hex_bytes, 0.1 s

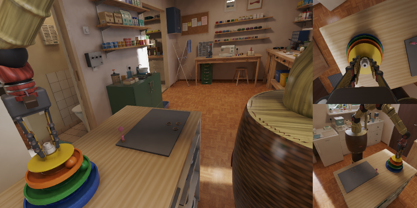R -368 265 392, -1 100 1, 65 0 76, 30. Base. Camera 458, -4 37 93, 100 10 0

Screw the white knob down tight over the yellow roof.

7F57FF80180A7F2AA5D74800800800
